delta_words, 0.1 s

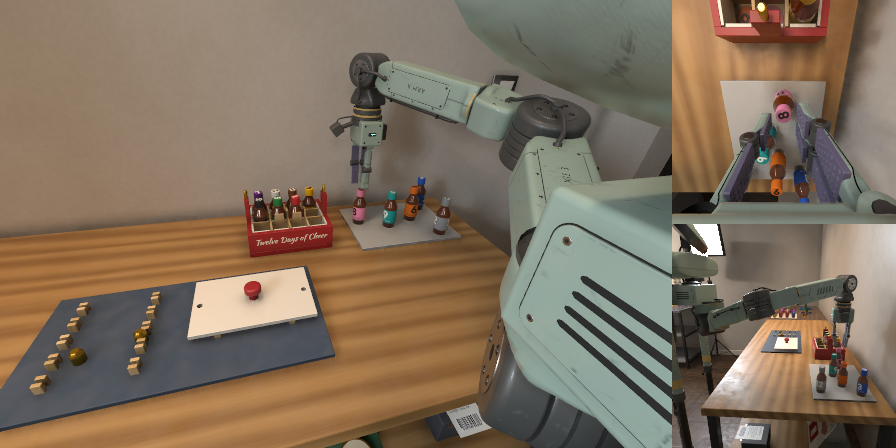R 75 285 731, 0 100 0, -27 0 96, 30. Base. Camera 418, 2 50 87, 100 -3 0

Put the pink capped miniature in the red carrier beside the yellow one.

R down 3 B500500500
